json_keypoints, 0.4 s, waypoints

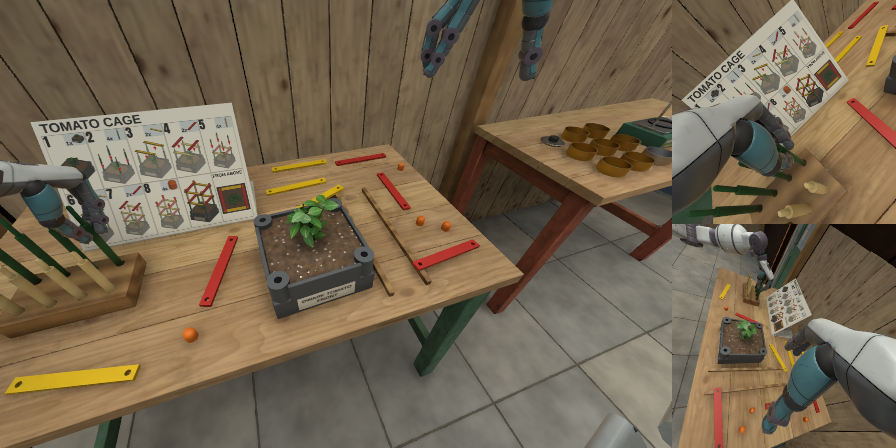R 523 -482 394, 0 -1 -100, 71 71 -1, 119, tips 21 -14 152, 30 130 154, 6 130 154. L 799 163 147, -3 2 -100, -85 52 4, 6, tips 22 -43 154, 34 -68 155, 9 -70 155. Base. Head -32 43. Camera 248 -44 494, 62 -39 -68, -53 -85 0
{"right": {"points": [523.4, -480.9, 513.6, 474.3, -530.9, 394.0, 572.3, -432.4, 393.3], "thumb": [21.4, -13.5, 151.9], "index": [29.9, 129.6, 153.6], "middle": [5.8, 130.3, 154.5]}, "left": {"points": [803.1, 160.4, 267.4, 788.2, 169.5, 148.0, 810.3, 156.1, 147.0], "thumb": [21.9, -43.0, 153.5], "index": [34.0, -68.2, 155.3], "middle": [8.8, -70.2, 154.9]}, "base": [0.0, 0.0, 0.000], "head": [-0.563, 0.754]}

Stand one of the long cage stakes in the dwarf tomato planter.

{"right": {"points": [523.4, -480.9, 513.7, 474.2, -530.9, 394.0, 572.2, -432.4, 393.3], "thumb": [21.3, -13.4, 152.0], "index": [30.0, 129.5, 153.6], "middle": [5.7, 130.2, 154.5]}, "left": {"points": [803.1, 160.6, 305.5, 790.8, 168.1, 186.0, 807.9, 157.8, 185.2], "thumb": [22.3, -52.3, 150.4], "index": [33.0, -63.6, 153.3], "middle": [8.8, -66.1, 152.2]}, "head": [-0.561, 0.753]}
